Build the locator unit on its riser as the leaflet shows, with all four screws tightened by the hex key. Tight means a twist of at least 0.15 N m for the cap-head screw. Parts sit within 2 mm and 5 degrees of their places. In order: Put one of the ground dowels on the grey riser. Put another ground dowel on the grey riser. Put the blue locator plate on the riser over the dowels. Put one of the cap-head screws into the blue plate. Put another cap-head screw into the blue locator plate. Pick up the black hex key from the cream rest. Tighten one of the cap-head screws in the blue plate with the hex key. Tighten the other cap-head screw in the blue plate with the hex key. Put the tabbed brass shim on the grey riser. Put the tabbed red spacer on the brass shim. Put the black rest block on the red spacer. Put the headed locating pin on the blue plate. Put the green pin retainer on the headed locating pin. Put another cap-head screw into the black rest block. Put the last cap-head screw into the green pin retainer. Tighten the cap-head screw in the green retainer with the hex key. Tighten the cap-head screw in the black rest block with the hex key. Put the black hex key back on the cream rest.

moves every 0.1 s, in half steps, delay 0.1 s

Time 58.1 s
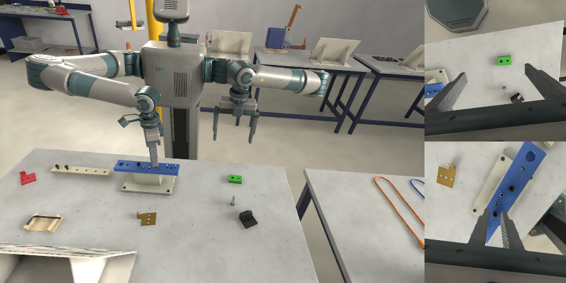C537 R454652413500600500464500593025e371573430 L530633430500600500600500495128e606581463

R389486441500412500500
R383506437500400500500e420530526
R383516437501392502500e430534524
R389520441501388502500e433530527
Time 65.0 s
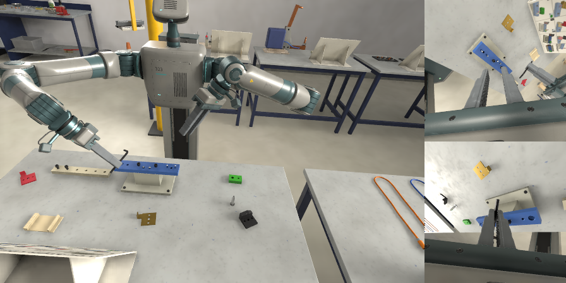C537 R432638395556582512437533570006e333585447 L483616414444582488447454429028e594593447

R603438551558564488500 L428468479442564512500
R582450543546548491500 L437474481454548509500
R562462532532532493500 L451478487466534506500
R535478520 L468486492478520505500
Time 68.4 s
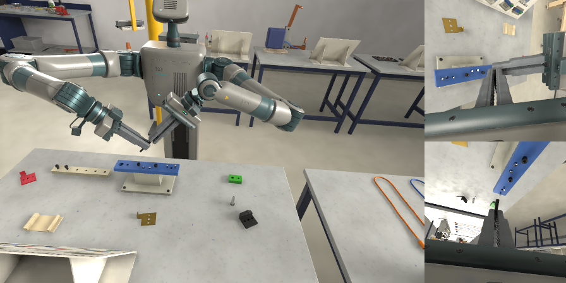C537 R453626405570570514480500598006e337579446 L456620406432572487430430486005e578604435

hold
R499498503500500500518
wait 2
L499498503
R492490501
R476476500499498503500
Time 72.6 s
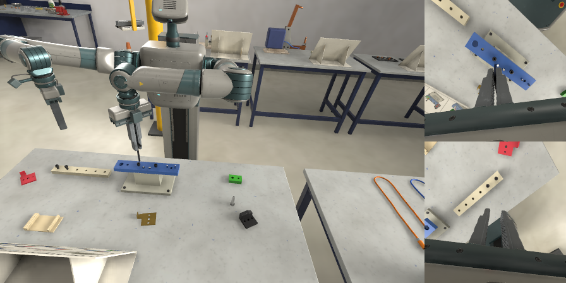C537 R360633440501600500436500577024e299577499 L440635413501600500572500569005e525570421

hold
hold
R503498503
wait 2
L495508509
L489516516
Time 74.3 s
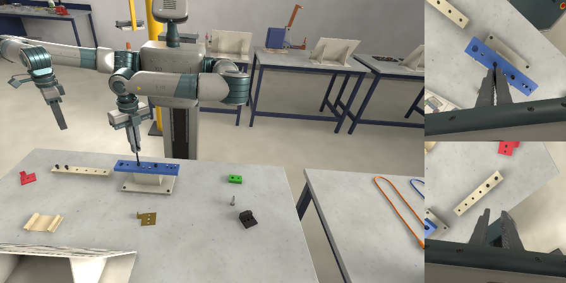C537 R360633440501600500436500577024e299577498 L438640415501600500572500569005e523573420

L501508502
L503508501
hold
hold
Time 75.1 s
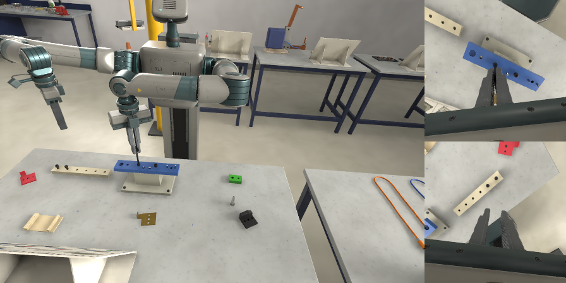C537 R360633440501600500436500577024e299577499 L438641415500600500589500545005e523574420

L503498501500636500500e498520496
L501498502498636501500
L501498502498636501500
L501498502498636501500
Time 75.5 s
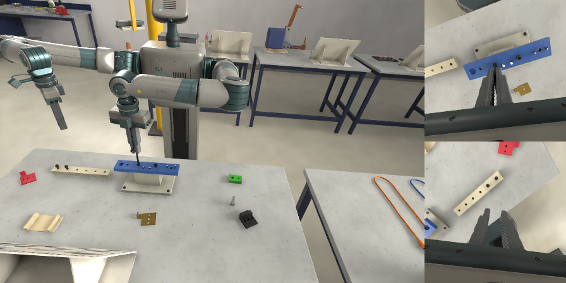C537 R360633440501600500436500577024e299577498 L438641415500600500595500469005e523578419

L501498502500636500500
L501498502500638500500e495514498
L501498502500638500500
L502498504498638501500
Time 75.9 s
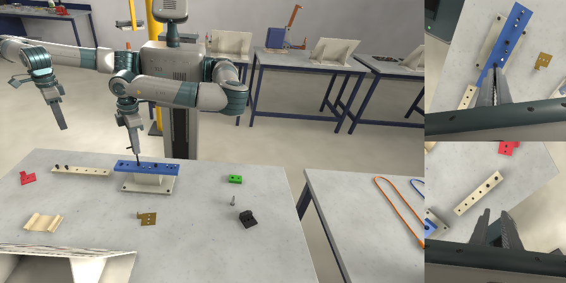C537 R360633440500600500436500577024e299577498 L438641415501600500545500411005e522581419

L502498504499636503500
L502498504501636502500
L501498502501636502500
L502498504500636500500e499516498
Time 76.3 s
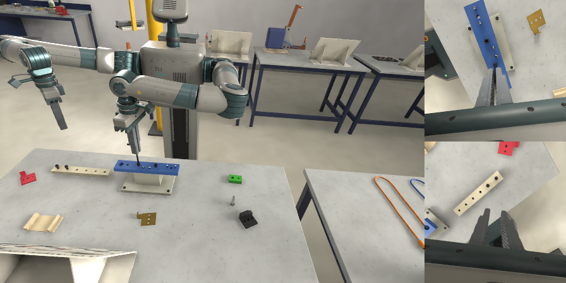C537 R360633440501600500436500577024e299577499 L438641415500600500468500405005e522584418

L502498504500636500500
L502498504500638500500
L502498504500638500500
L503498503503638501500e497512499
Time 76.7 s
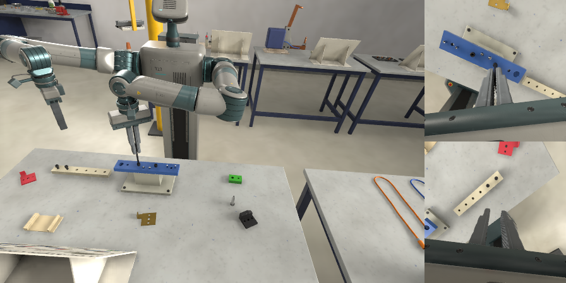C537 R360633440501600500436500577024e299577499 L438641415501600499410500456005e522586418

L503498503503636501500
L503498503503636501500
L503498503500636500500
L502498504500636500500e503486501
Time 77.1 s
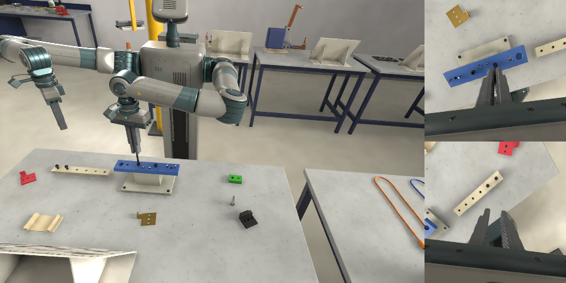C537 R360633440501600500436500577024e299577499 L438641415500600500406500533005e522588418

L503498503500628500500e501476502
L503496503500612500500
L503490503500576500500
L503482503500534500500
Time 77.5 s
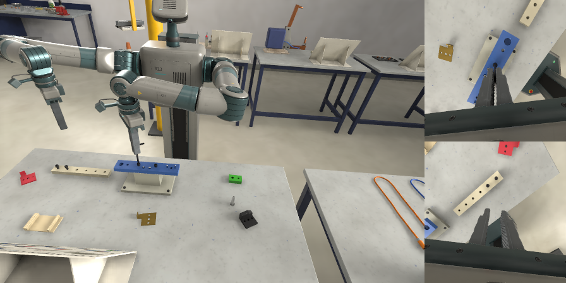C537 R360633440501600500436500577024e299576499 L438641415500600499450500587005e523586418

L503482503502480499500
L502488504500434500500e496484502
L501494502500396500500e495480502
L501498502500376500500
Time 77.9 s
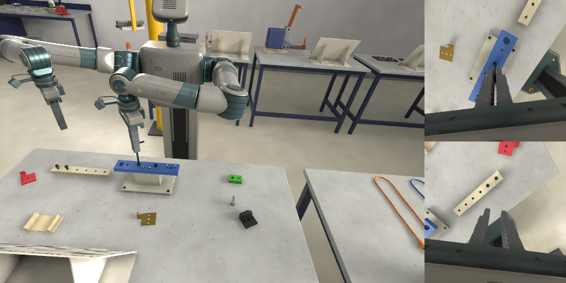C537 R360633440500600500436500577024e299577499 L438639415500600500440500580005e522585418

L501498502500364500500
L503498501500362500500
L503498501500360500500e501486502
L503498501500360500500
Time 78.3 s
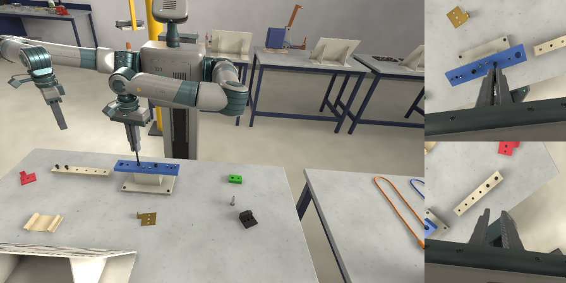C537 R360633440501600500436500577024e299577499 L438639415500600500401500515005e522582419

L501498502500360500500
L502498504500360500500e497478503
L502498504500360500500
L503496503498360501500
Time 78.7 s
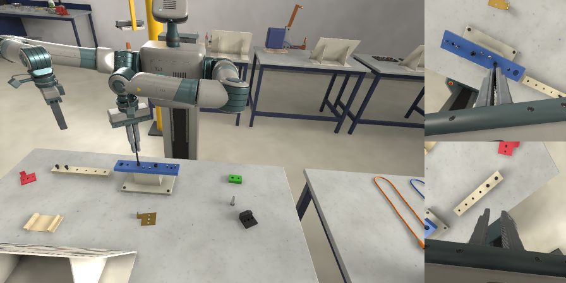C537 R360633440500600500436500577024e299577499 L438639415500600500421500439005e523579419

L503498501498360501500
L503498501500360500500e500478504
L501498502500362500500
L501498502501364502500
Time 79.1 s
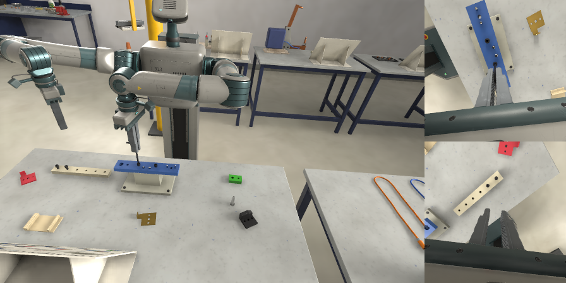C537 R360633440500600500436500577024e299577499 L438639415500600500490500401005e523575420

L501496502500364500500e498496501
L503498501501362502500
L503498503500360500500
L503498503500360500500e498478505
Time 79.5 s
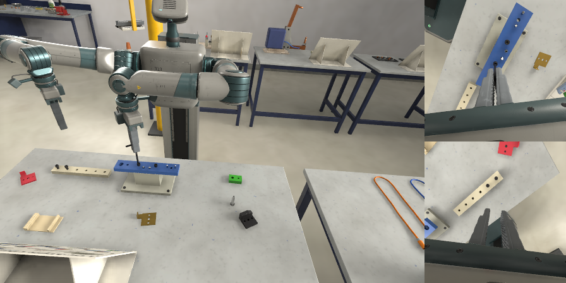C537 R360633440501600500436500577024e299577499 L438639415500600500563500423005e523573420

L503498503500360500500
L503498503500360500500
L503498501500360500500e497472508
L503498501500360500500
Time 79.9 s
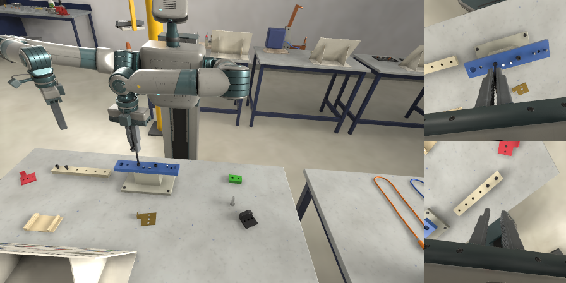C537 R360633440501600500436500577024e299577499 L438639415501600500600499493005e523569421

L503496501498360501500
L502498504498364501500e496466511
L502496504499386503500e495458513
L503498503499414503500
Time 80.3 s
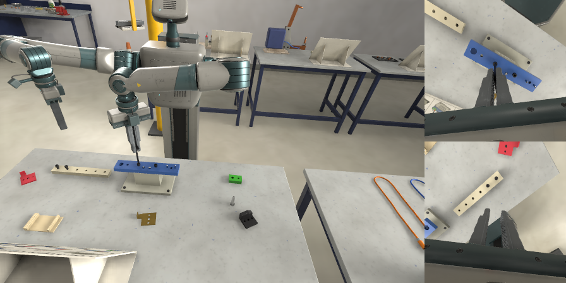C537 R360633440500600500436500577024e299577499 L438639415501600500575500566005e522563423

L503498501501448502500
L503502501
L503502501500492500500
hold
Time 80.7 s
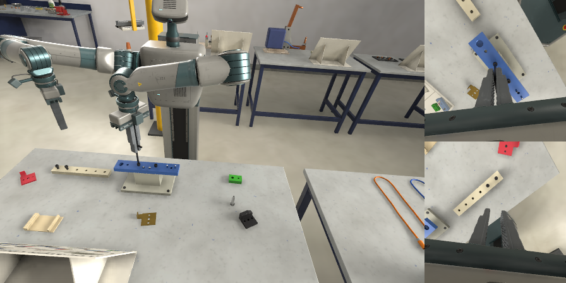C537 R360633440500600500436500577024e299576498 L438639415500600500551500586005e522559424

hold
hold
L502500504
L501504502
L501508502
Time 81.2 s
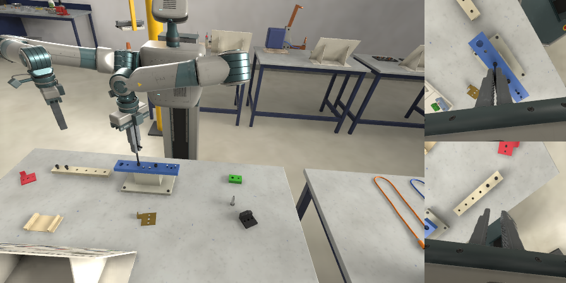C537 R360633440501600500436500577024e299576499 L438640415500600500551500586005e522559424

L503510501
hold
hold
hold
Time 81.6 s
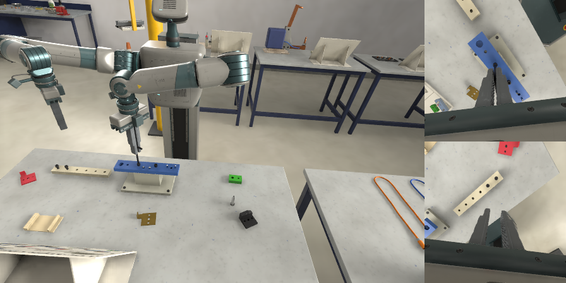C537 R360633440501600500436500577024e299576499 L438641415500600500551500586005e522560424

L503498503500542500500
L503498501500586500500e499520494
L503498501500620500500
L503498501500630500500
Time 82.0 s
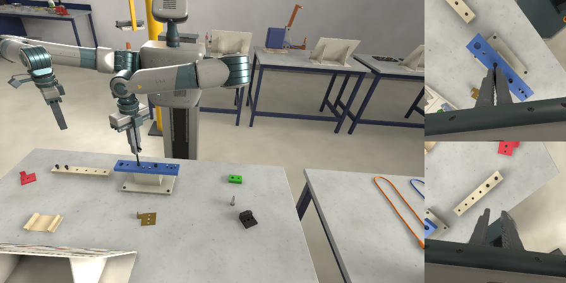C537 R360633440501600500436500577024e299577499 L438641415500600500567500575005e522561423

L501498502500632500500
L501498502500634500500e498532490
L501498502500634500500
L501498502498634501500
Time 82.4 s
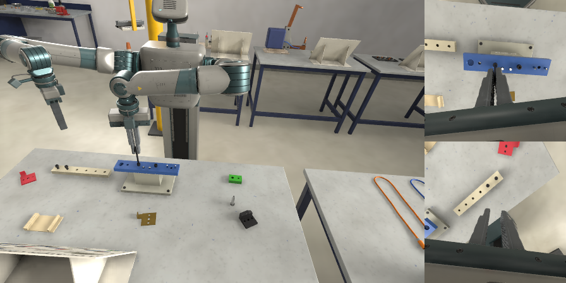C537 R360633440501600500436500577024e299577499 L438641415500600500600500508005e523566422

L501498502498632501500
L501498502498632501500e499528494
L501498502500634500500
L501498502500634500500
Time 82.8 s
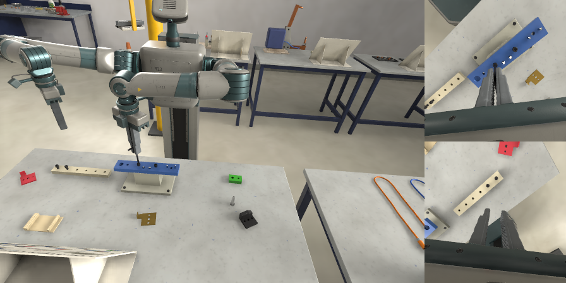C537 R360633440500600500436500577024e299577499 L438641415500600500577500437005e523571420

L501498502500634500500e498524495
L502498504501634502500
L502498504501634502500
L502498504501634502500e500522496
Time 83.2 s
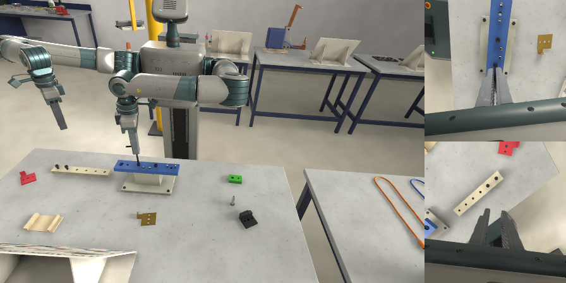C537 R360633440501600500436500577024e299577499 L438641415501600500511500401005e523575420

L502498504501632502500
L502498504501632502500
L502498504500634500500
L502498504500634500500e497520497
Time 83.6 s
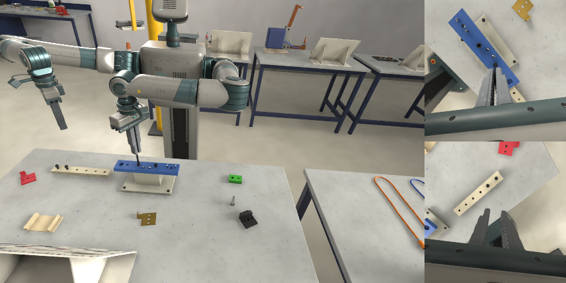C537 R360633440501600500436500577024e299577499 L438641415500600500439500421005e523578419

L502498504500634500500
L502498504501634502500
L502498504503634501500e501520497
L503498503503634501500
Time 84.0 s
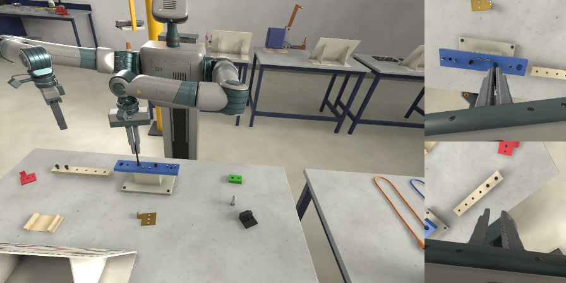C537 R360633440501600500436500577024e299577499 L438641415501600499401500487005e523581419

L503498503502632499500
L502498504500632500500
L502498504500624500500e499516498
L503498503500610500500
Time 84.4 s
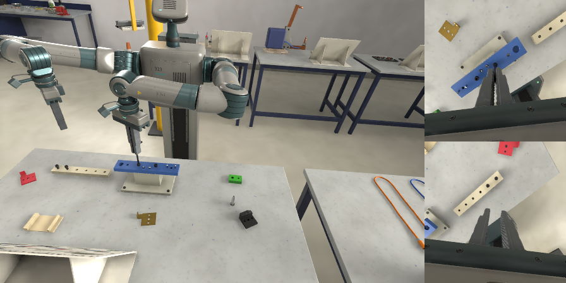C537 R360633440501600500436500577024e299577499 L438641415500600500420500559005e522584418

L503490503502576499500
L503484503502534499500
L503482503502480499500
L502488504500434500500e496486502
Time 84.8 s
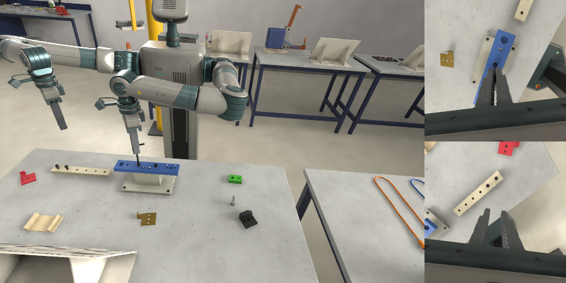C537 R360633440501600500436500577024e299577499 L438641415500600500458500591005e522585418

L501494502498396501500e501486502
L501498502498376501500
L503498501500366500500e501486502
L503498503500362500500
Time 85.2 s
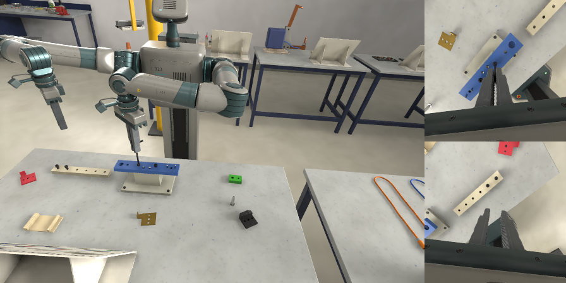C537 R360633440501600500436500577024e299577499 L438639415500600500421500561005e522583418

L503498501500360500500e499480503
L501498502500360500500
L501498502500360500500
L502498504500360500500e502480504
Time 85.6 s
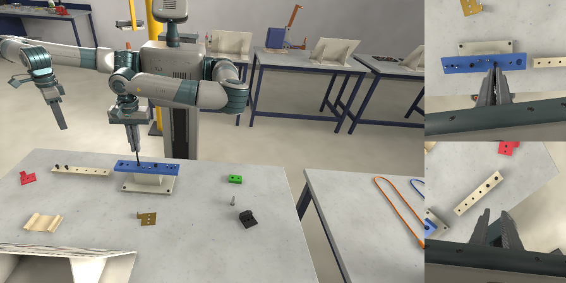C537 R360633440500600500436500577024e299577499 L438639415500600500401500485005e523580419

L503496503498360501500
L503496501498360501500
L503498501500360500500
L501498502501360502500e500478504
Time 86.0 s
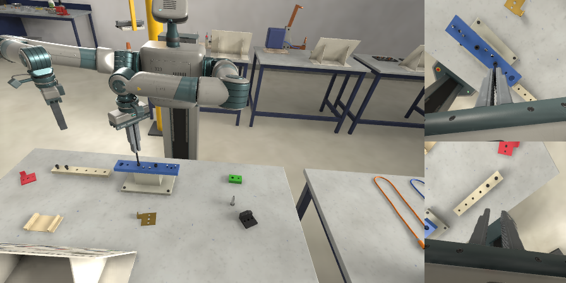C537 R360633440501600500436500577024e299577499 L438639415500600500443500418005e523576419

L501498502501360502500
L503498501500360500500
L503496503500360500500
L503498503500360500500e496474506
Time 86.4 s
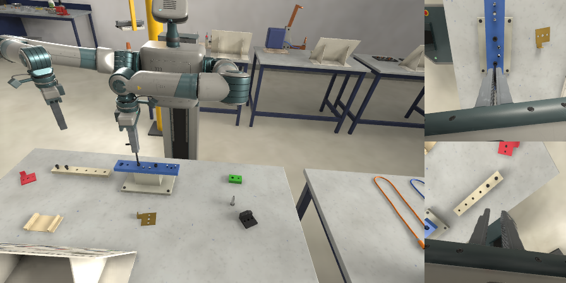C537 R360633440501600500436500577024e299577499 L438639415500600500520500402005e523572420

L502498504500360500500
L501498502500360500500
L503498501500360500500e495470509
L503498501498360501500
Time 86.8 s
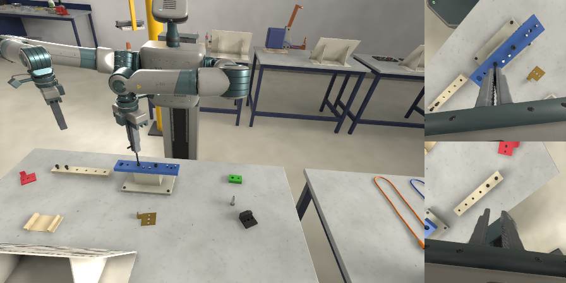C537 R360633440500600500436500577024e299577498 L438639415500600500585500447005e523568421

L503496501498360501500
L503498503499360503500e496468511
L503498503501360502500
L503498503501364502500
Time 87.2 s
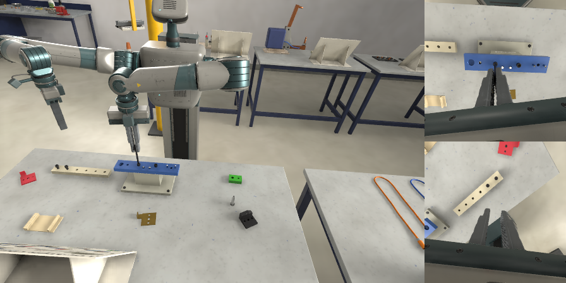C537 R360633440501600500436500577024e299577499 L438639415501600500597500525005e522562423

L502498504501386502500
L503498501500416500500
L503500501500452500500
L503502501
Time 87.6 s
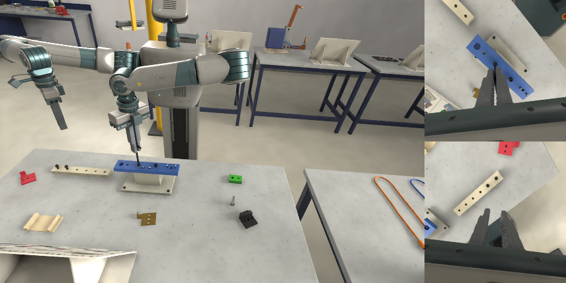C537 R360633440501600500436500577024e299577498 L438639415500600500559500581005e522557425

hold
hold
hold
L503500503e496496502
L502502504
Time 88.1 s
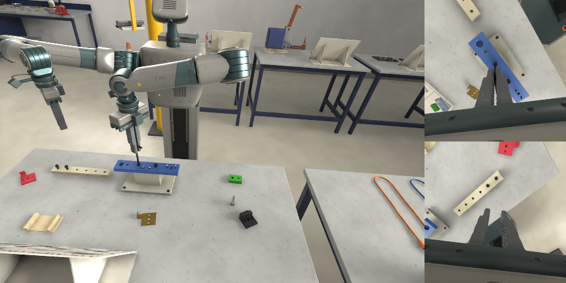C537 R360633440500600500436500577024e299577498 L438640415500600500551500586005e521557425

L502506504
L501508502
L503508501
hold
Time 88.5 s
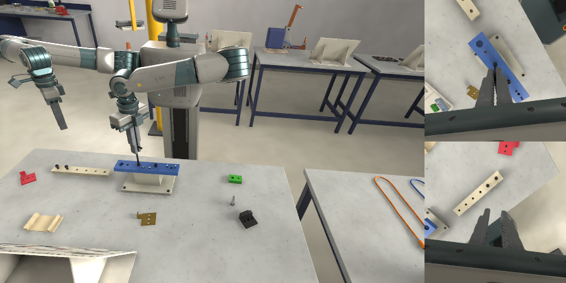C537 R360633440501600500436500577024e299577498 L438641415500600500551500586005e521556425

hold
hold
L503498503498542501500
L503498503500586500500
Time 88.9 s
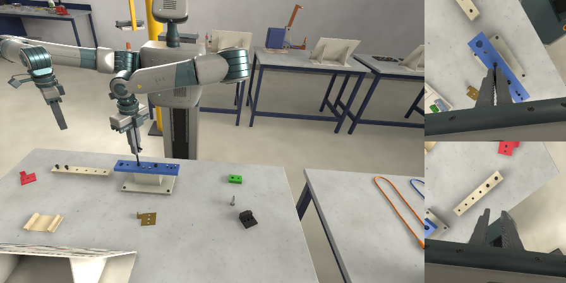C537 R360633440501600500436500577024e299577498 L438642415500600500552500586005e521557425

L503498503500620500500
L503498501500630500500e501538487
L503498501500632500500
L501498502500632500500
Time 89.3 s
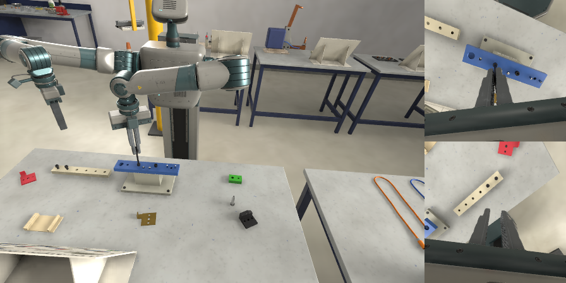C537 R360633440501600500436500577024e299577498 L438642415500600500593500536005e522562423

L501498502500634500500e498532490
L501498502500634500500
L501498502500634500500
L501498502498634501500e497528493
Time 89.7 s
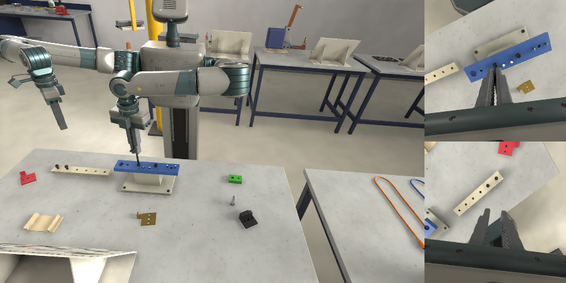C537 R360633440501600500436500577024e299577498 L438642415500600500592500461005e523567422

L501498502500632500500
L501498502500634500500
L502498504501634502500e499526494
L502498504501634502500
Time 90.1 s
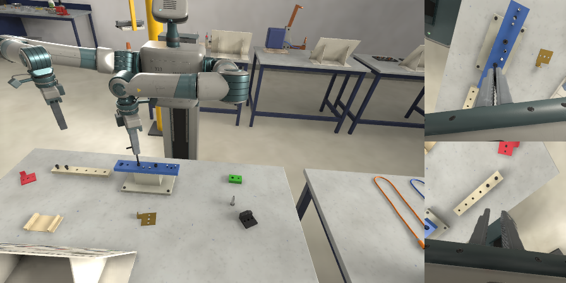C537 R360633440501600500436500577024e299577499 L438642415501600500539500408005e523572420

L502498504501632502500
L502498504501632502500
L502498504500634500500e500524496
L502498504501634502500
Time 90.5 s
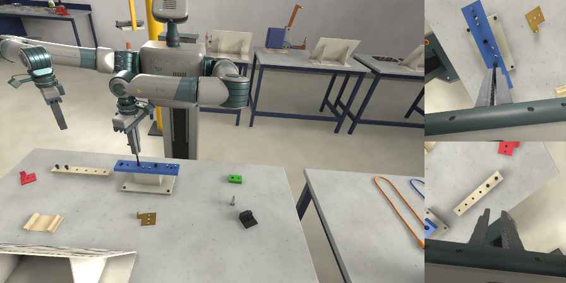C537 R360633440501600500436500577024e299577499 L438642415501600500464500407005e523576419

L502498504501634502500
L502498504501634502500e498522496
L502498504500634500500
L502498504500634500500
